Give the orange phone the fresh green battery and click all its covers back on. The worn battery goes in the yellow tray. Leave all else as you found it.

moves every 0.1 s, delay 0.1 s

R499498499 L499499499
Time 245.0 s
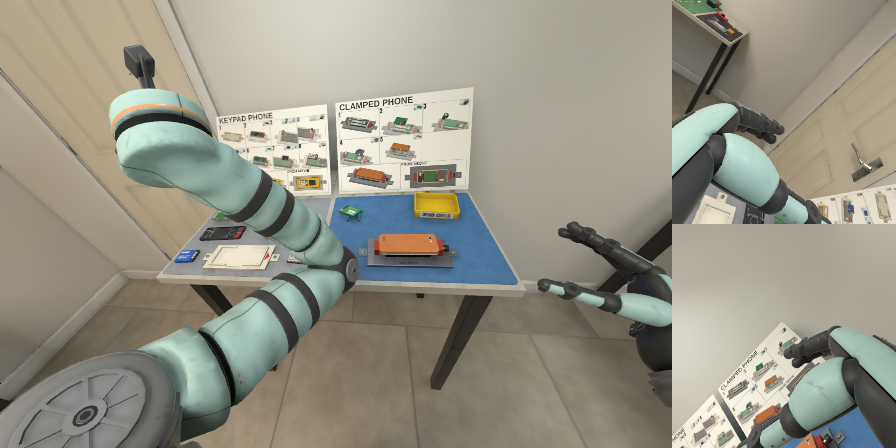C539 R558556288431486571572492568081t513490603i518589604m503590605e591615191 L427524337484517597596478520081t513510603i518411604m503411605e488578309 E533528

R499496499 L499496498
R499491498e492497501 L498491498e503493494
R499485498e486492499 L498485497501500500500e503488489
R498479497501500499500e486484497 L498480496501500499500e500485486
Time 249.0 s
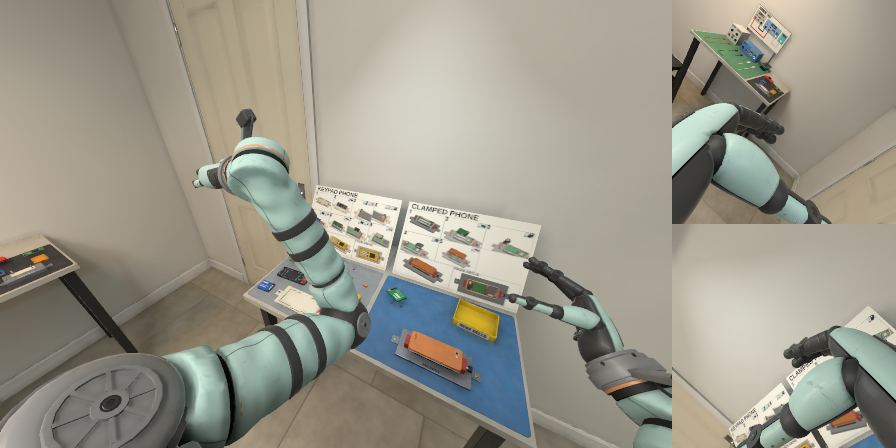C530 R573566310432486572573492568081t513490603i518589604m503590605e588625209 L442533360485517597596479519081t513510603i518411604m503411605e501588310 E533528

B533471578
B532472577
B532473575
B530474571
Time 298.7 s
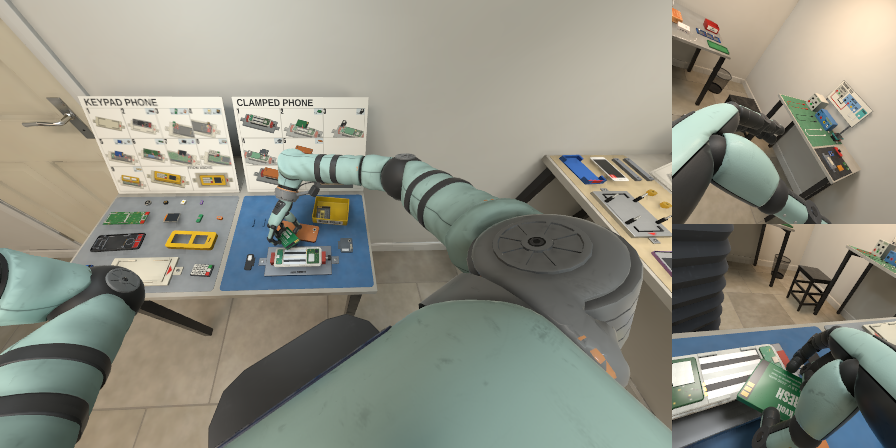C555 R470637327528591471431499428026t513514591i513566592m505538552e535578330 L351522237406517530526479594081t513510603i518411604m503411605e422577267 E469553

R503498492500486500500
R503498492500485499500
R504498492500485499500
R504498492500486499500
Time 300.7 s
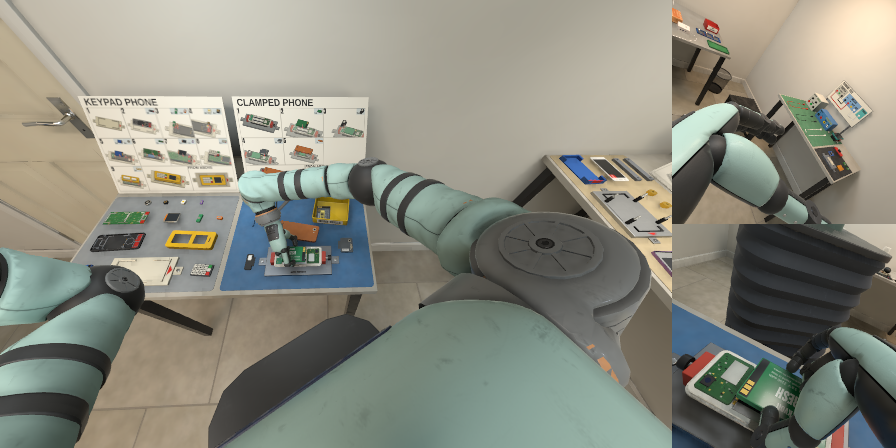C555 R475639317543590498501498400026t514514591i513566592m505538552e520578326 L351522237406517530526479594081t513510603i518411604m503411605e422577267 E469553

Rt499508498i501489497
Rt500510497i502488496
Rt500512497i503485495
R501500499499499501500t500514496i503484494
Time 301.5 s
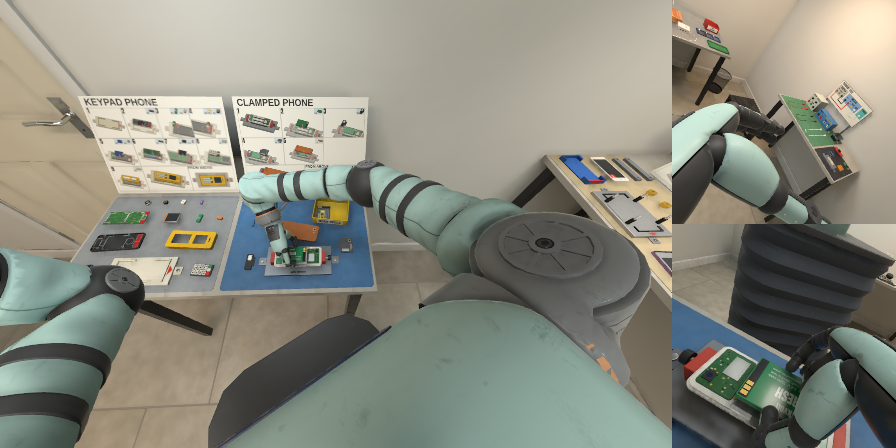C555 R475641318541591498506495400026t514514591i513566592m505538552e518579324 L351522237406517530526479594081t513510603i518411604m503411605e422577267 E469553

R501502499
R501502499
R501502499
R501503499
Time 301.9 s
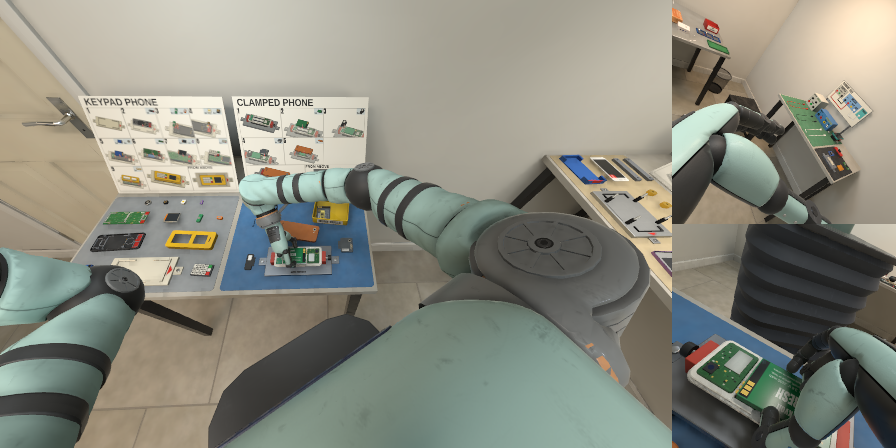C555 R475643318541591498506495400026t514514591i513566592m505538552e518580324 L351522237406517530526479594081t513510603i518411604m503411605e422577267 E469553

R501504499t500507498i502490497
R501505499t499509498i501488497
R501507499t499510498i502487496
R502508499t499512498i502486496
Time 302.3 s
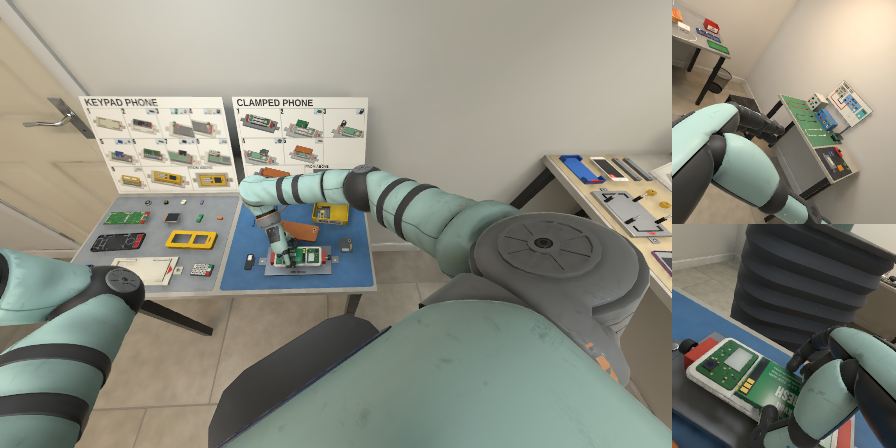C555 R475643318541591498506495400026t515513590i514566592m505538552e517580323 L351522237406517530526479594081t513510603i518411604m503411605e422577268 E469553

R502508499t499514497i502485495
Ri501484495
hold
hold
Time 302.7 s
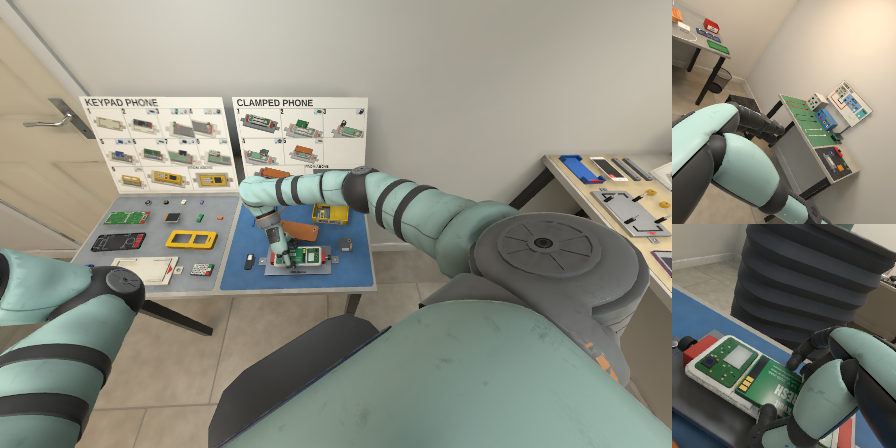C555 R474644318541591498507495400026t516513590i515566591m505538552e516580323 L350522238406517530526479594081t513510603i518411604m503411605e422577268 E469553

hold
R502504500
R502500500
R502497500
R502495499
R502494499
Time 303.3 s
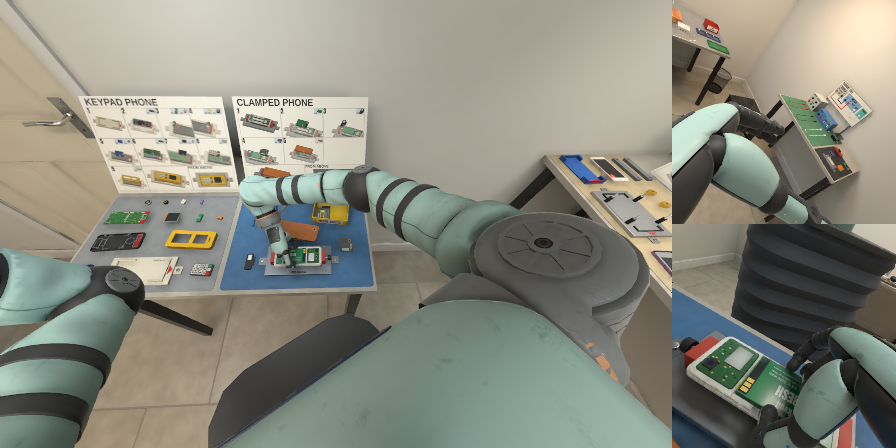C555 R475643318541591498507495400026t515514591i514566592m505538552e518580324 L350522237406517530526479594081t513510603i518411604m503411605e422577268 E469553

R501495499
hold
hold
hold
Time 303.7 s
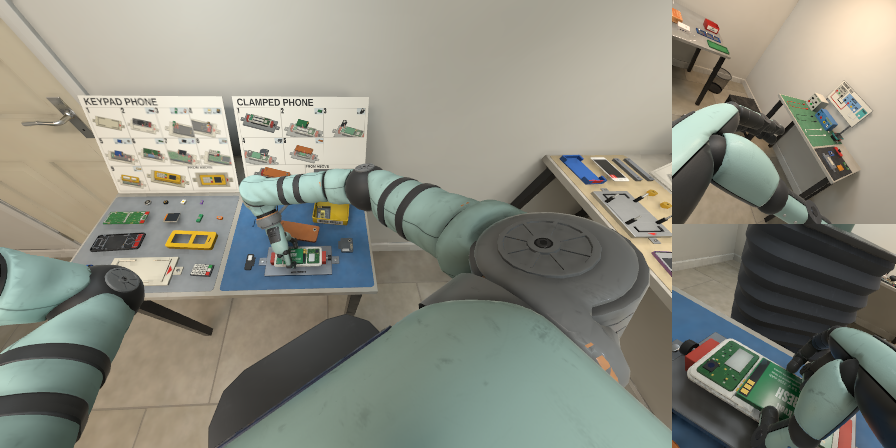C555 R475643317542591498506495400026t514514591i513566592m505538552e518580324 L351522237406517530526479594081t513510603i518411604m503411605e422577267 E469553

R501497499
R501498499t501511497i502487496
Rt500504499i501496499
Rt500499500i500501500
Rt500499500i500502500
Rt499498500i499503500
Rt499495501i499505501m500499502
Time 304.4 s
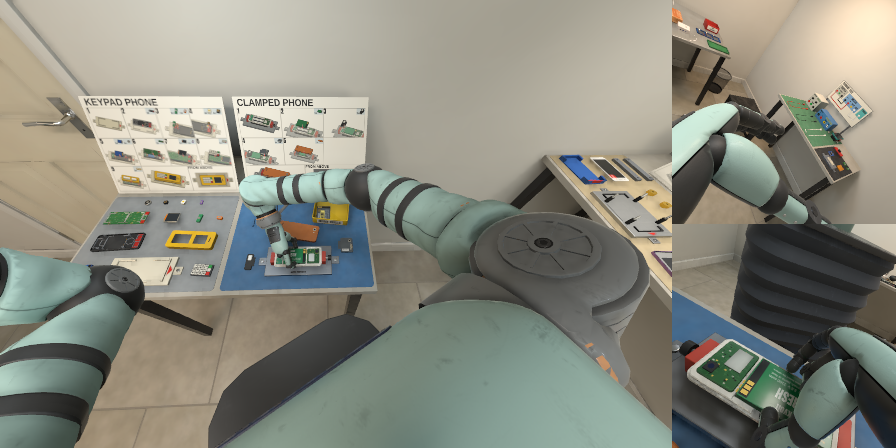C555 R475643318541591498506495400028t514512591i513567592m505538552e518580324 L351522237406517530526479594081t513510603i518411604m503411605e422577267 E469553

Rm500499505
Ri500502500m500498506
Rm500499506
Rm500500505
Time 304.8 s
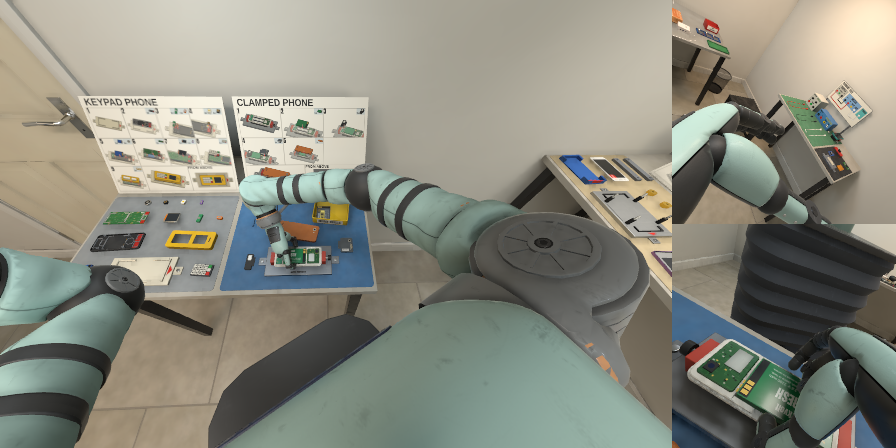C555 R475643318541591498506495400032t513508592i512571593m505536559e518580324 L351522237406517530526479594081t513510603i518411604m503411605e422577267 E469553

hold
hold
R499490499m500500501
R497484499500501500500
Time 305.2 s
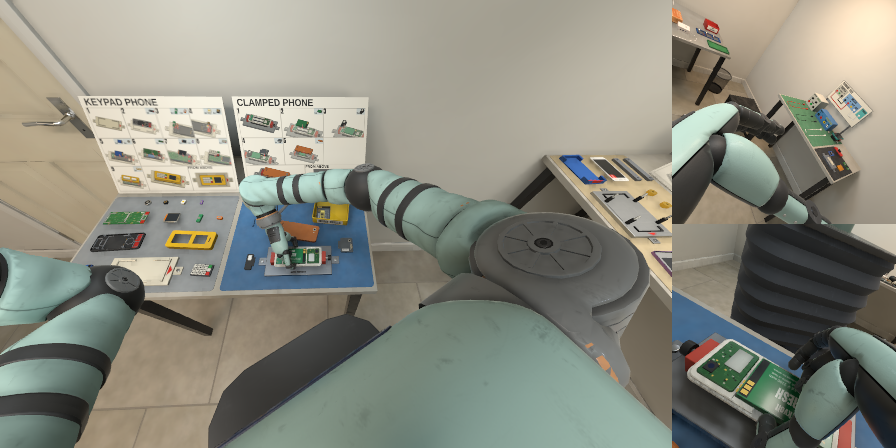C555 R475641317541591498506495400033t513508592i513571593m505536562e518579324 L351522237406517530526479594081t513510603i518411604m503411605e422577267 E469553

R496487500500507500500
R496492500500513500500
R496496500500516500500
R497497500501518500500
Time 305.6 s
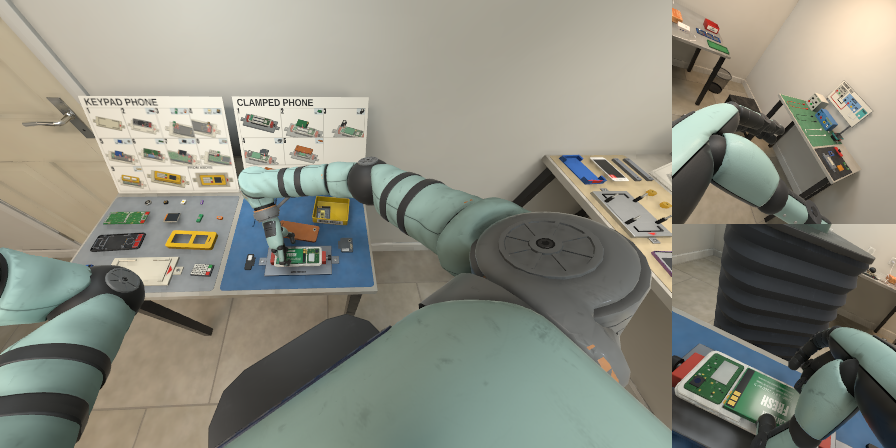C555 R472638317540591490486496401033t513508592i513571593m505536562e520578326 L351522237406517530526479594081t513510603i518411604m503411605e422577267 E469553

R496498500501518500500
R495498500500518501500
R495498500500519501500
R495499499500518500500
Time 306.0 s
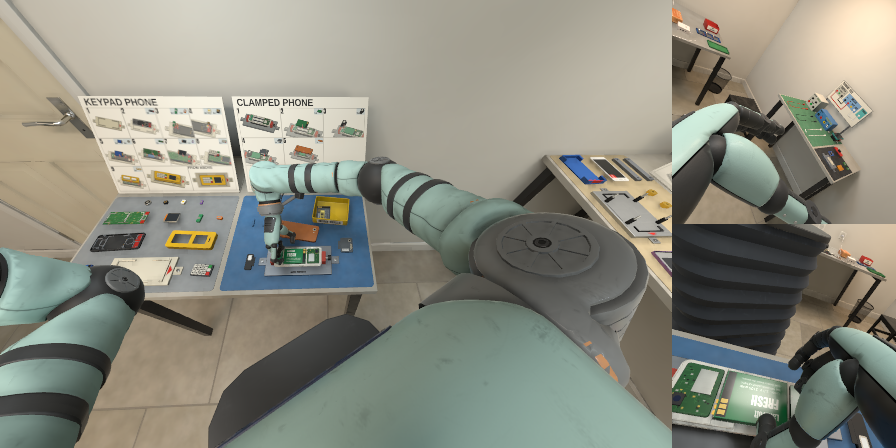C555 R470637317537591481462496408033t513508592i513571593m505536562e526579327 L351522237406517530526479594081t513510603i518411604m503411605e422577267 E469553

R495498500500518500500
R494498500500519500500
R494499500501519501500
R494499499501518501500e515501503
